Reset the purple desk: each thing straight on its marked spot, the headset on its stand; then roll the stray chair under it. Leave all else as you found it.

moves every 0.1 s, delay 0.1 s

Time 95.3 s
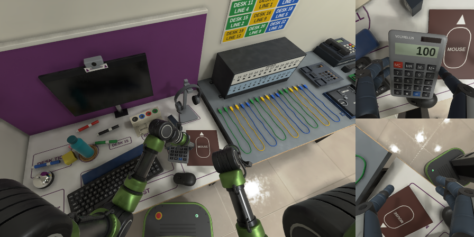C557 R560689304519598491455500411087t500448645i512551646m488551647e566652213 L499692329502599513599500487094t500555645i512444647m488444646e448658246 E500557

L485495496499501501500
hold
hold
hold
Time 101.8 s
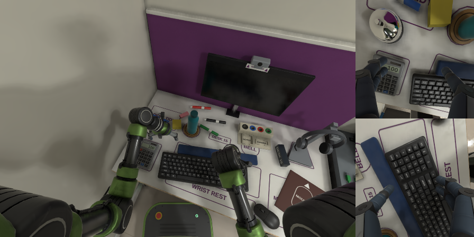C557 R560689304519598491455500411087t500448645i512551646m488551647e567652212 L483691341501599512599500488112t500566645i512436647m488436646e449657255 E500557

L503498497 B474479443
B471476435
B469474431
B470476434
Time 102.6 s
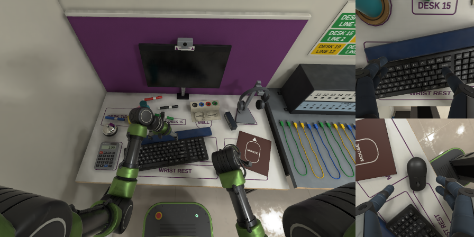C557 R559689304518598491455500411087t500448645i512551646m488551647e565652213 L482691342501599512599501488112t500566645i512436647m488436646e448657256 E500557

hold
L498501502
hold
hold
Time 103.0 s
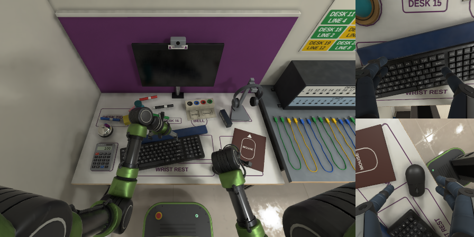C557 R560689304519598491455500411087t500448645i512551646m488551647e567652212 L483691342501599512599500488112t500566645i512436647m488436646e449657255 E500557

hold
R501509497
R501519497
R502524496
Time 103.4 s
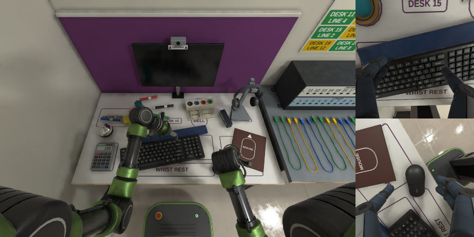C557 R559690304519598491455500411087t500448645i512551646m488551647e566652213 L483691342501599512599500488112t500566645i512436647m488436646e448657255 E500557

R502520497
R502512498
hold
hold
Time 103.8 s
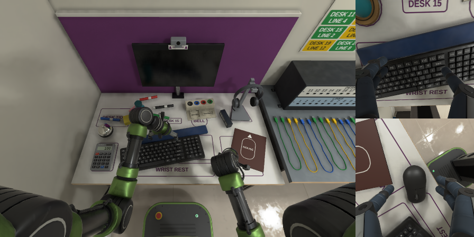C557 R560697303519598491455500411087t500448645i512551646m488551647e567651210 L483691342501599512599500488112t500566645i512436647m488436646e449657255 E500557

hold
R502511497t500504500i500495500m500496500
R505521496t500505500i500494500m500495500
R506527495t500505500
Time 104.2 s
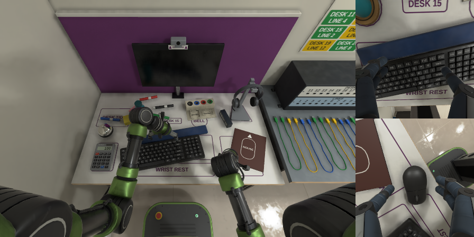C557 R561701302519598491455500411081t500450645i512548646m488549647e567651209 L483691342501599512599500488112t500566645i512436647m488436646e449657255 E500557

R505524496t500505500i500494500m500495500
R502515497t500505500i500495500m500495500
R501507498t500505500i500495500m500495500
Rt500505500i500495500m500495500
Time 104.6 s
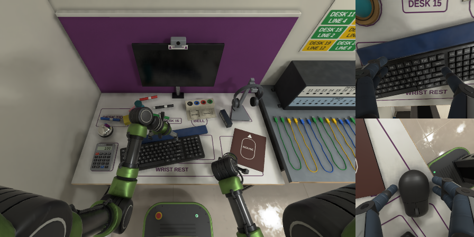C557 R562707302519598491455500411071t500455645i512543646m488544647e566651208 L483691342501599512599500488112t500566645i512436647m488436646e449657255 E500557

R500500499t500505500i500495500m500495500
Rt500505500i500495500m500495500
Rt500505500i500495500m500495500
Rt500501500i500500501m500495500
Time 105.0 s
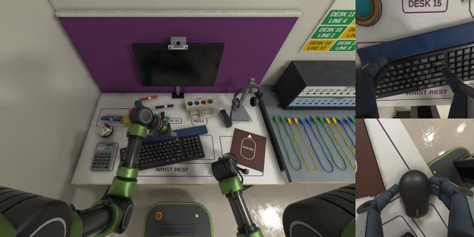C557 R562707302519598491455500411059t500461646i512537646m488538647e566650208 L483691342501599512599500488112t500566645i512436647m488436646e449657255 E500557

Rt500499500m500495500
Rt500506499i500495499
R500497500t500514498i500490499m500492499
R500487502500504500500t500519496i500487498m500489498
R500474506500508500500m500488498
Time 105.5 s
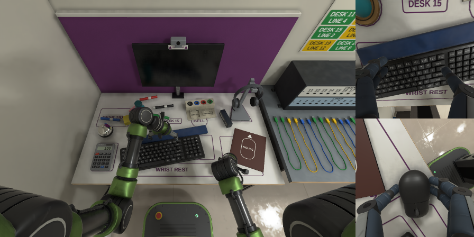C557 R562707302519598491455500411058t500462645i512537647m488536647e566650208 L483691342501599512599500488112t500566645i512436647m488436646e449657255 E500557

R499465514500515500500t500518497i500486498m500486498
R498464520500519500500t500517497
R497474517500516500500
hold
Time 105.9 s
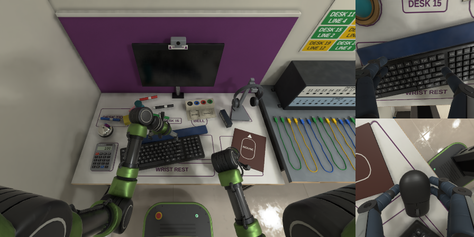C557 R562697306517598488443500418056t500463645i512537647m488536647e564653215 L483691342501599512599500488112t500566645i512436647m488436646e449657256 E500557

R499496501500503500500
hold
hold
R500499500
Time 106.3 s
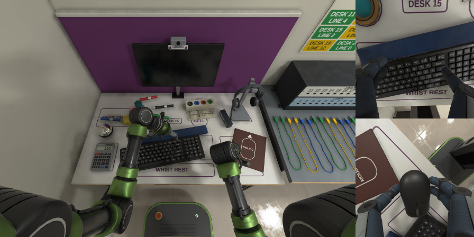C557 R562694308516598487436500423056t500463645i512537647m488536647e563655219 L483691342501599512599500488112t500566645i512436647m488436646e449657255 E500557

R500495500e500496501 L500495500e500496501
R500487500e500488501 L500488500e500488500
R500478499e500480500 L500478499e500479500
R500470499e500475501 L500471499e500475501
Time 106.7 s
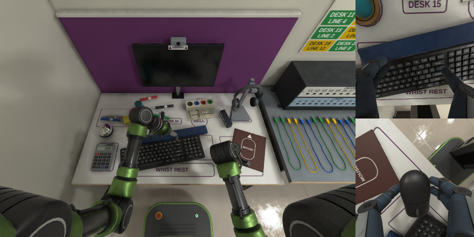C557 R562694308516598487436500423056t500463645i512537647m488536647e563654219 L483691342501599512599500488112t500566645i512436647m488436646e449656255 E500557

R499468499e500474501 L499468498e500474501
R499469499e500474501 L499469499e500474502
R499472499e500474501 L500472499e500474501
R500474499e500474500 L500474500e500474501
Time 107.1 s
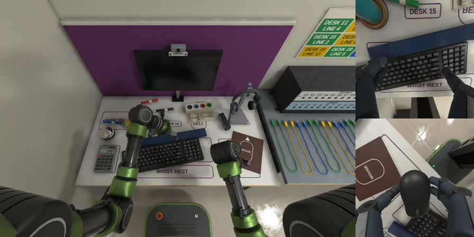C557 R562692308516598487436500423056t500463645i512537647m488536647e563654220 L483689342501599512599500488112t500566645i512436647m488436646e449656256 E500557

R500475499e500474500 L500475499e500474500
R500476499e500474500 L500476499e500474500
R500481499e500475499 L500481499e500475499
hold
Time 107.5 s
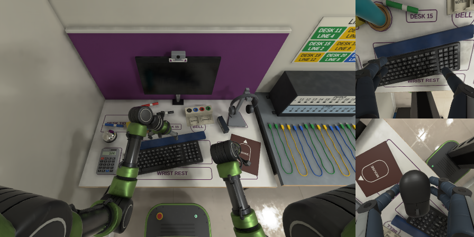C557 R562693308516598487436500423056t500463645i512537647m488536647e563654219 L483690342501599512599500488112t500566645i512436647m488436646e449656255 E500557

hold
hold
hold
hold
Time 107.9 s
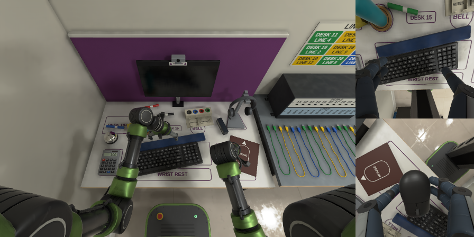C557 R562694308516598487436500423056t500463645i512537647m488536647e563655219 L483691342501599512599500488112t500566645i512436647m488436646e449657255 E500557

B501500499
B505496489
B511489473
B518480456
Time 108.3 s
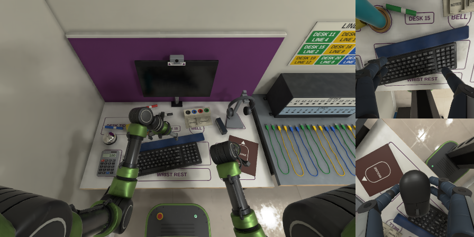C557 R563694308516598487436501423056t500463645i512537647m488536647e565655221 L484691342502599512599500488112t500566645i512436647m488436646e451657257 E500557

B524473443
B527469433
B528468430
B527470433
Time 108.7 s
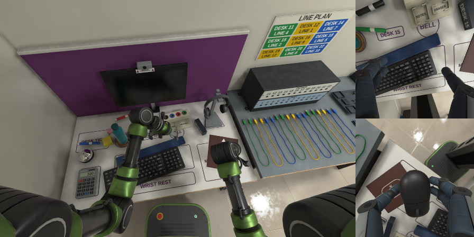C558 R562694307516598487436500423056t500463645i512537647m488536647e562655218 L483691341501599512599500488112t500566645i512436647m488436646e449657254 E500557

B523474442
B518480455
B511488472
B504495488
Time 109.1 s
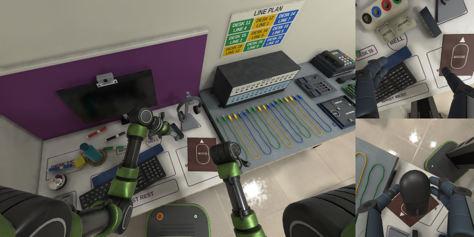C558 R561694307515598487436500423056t500463645i512537647m488536647e562655218 L482691341501599512599501488112t500566645i512436647m488436646e447657254 E500557

hold
hold
hold
hold
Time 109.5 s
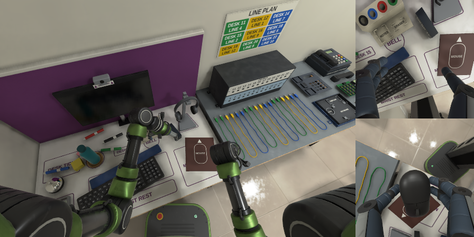C557 R562694308516598487436500423056t500463645i512537647m488536647e564655220 L483691342501599512599500488112t500566645i512436647m488436646e449657255 E500557

hold
hold
hold
hold
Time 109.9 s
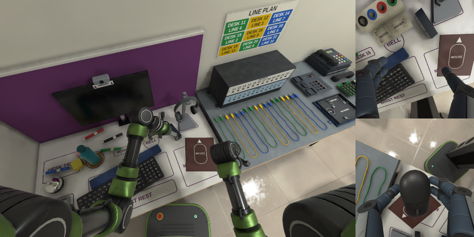C557 R562694308516598487436500423056t500463645i512537647m488536647e562655219 L483691342501599512599500488112t500566645i512436647m488436646e448657255 E500557

hold
hold
hold
hold
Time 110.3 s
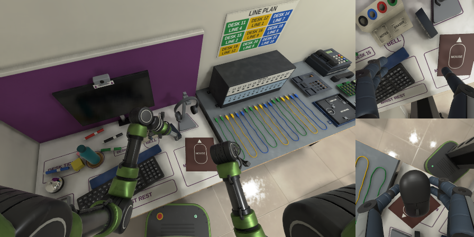C557 R562694308516598487436500423056t500463645i512537647m488536647e563655219 L483691342501599512599500488112t500566645i512436647m488436646e449657255 E500557

Lt500503500i500496499m500497500
Lt500514496i500485495m500485496
Rm500485497 Lt500525490i500472489m500472489
Lt500531484i500472487m500468484
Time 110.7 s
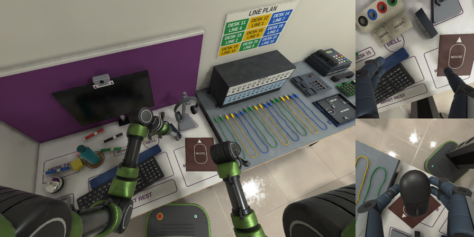C557 R562694308516598487436500423056t500463645i512537647m488536647e563655219 L483691342501599512599500488126t500574643i512427644m488427644e449657255 E500557

Lt500524485i500476486m500477486
Lm500487491
Lt500505496m500495496
hold
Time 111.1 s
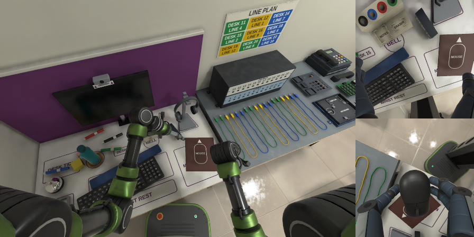C557 R562694308516598487436500423056t500463645i512537647m488536647e563655219 L483691342501599512599500488126t500601629i512399630m488399629e449657255 E500557

hold
L507505499499499500500
L518514498498498500500
L534525498497497500500
L547535499496495501500
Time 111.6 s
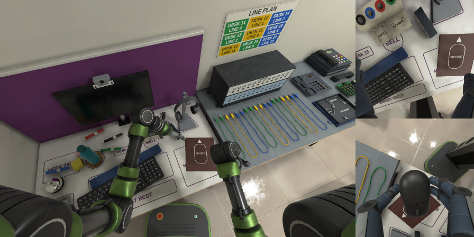C557 R562694308516598487436500423056t500463645i512537647m488536647e563655219 L485693342501599511599500489126t500603627i512398629m488399629e449657256 E500557

L558539500495494501500
L564540500494493501500
L568536497495494500500
L570531493496495499500
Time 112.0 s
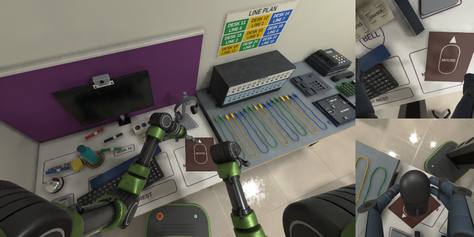C557 R562694308516598487436500423056t500463645i512537647m488536647e563655219 L506707342499600503600501497126t500603627i512398629m488399629e456655263 E500557

L567528489497497499500
L561528487499498499500
L547528488
L532529491
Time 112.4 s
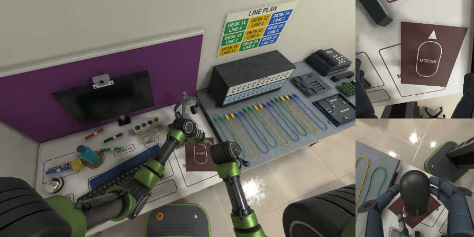C557 R562694308516598487436500423056t500463645i512537647m488536647e563655219 L526717339498600500600502500126t500603627i512398629m488399629e462653267 E500557

L516526495
L506523498
L501515499
hold
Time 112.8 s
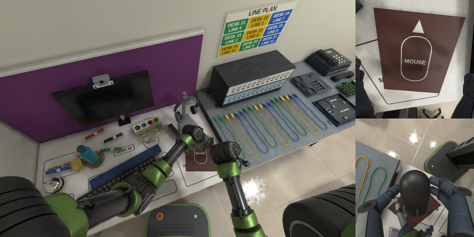C557 R562694308516598487436500423056t500463645i512537647m488536647e563655219 L535727337499600500600501501126t500603627i512398629m488399629e467651270 E500557

hold
hold
L499509499
L499519500
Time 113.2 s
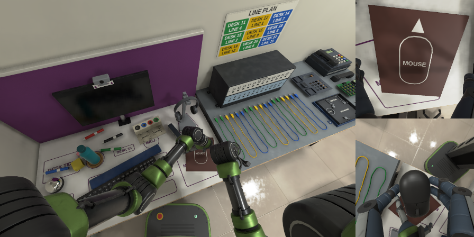C557 R562694308516598487436500423056t500463645i512537647m488536647e563655219 L535728337499600500600501501126t500603627i512398629m488399629e467651270 E500557

L499523500
L499520500
L499512499
hold
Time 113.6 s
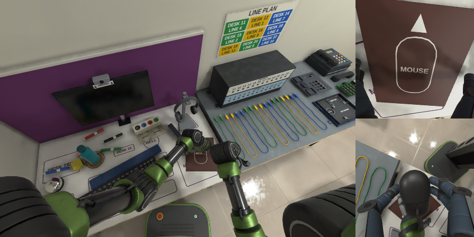C557 R562694308516598487436500423056t500463645i512537647m488536647e563655219 L535736337499600500600501501126t500603627i512398629m488399629e469650272 E500557

hold
hold
L500500499
L500502500
hold
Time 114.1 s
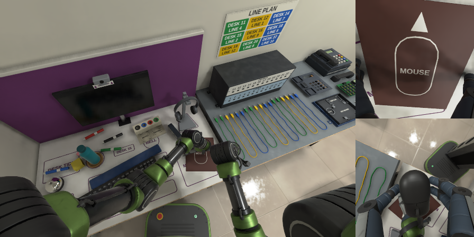C557 R562694308516598487436500423056t500463645i512537647m488536647e563655219 L535737337499600500600501501126t500603627i512398629m488399629e469650272 E500557

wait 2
L499501499m500499499
L500502499i500499499
Lm500498499
hold
L499501499i500499499
Lm500501500
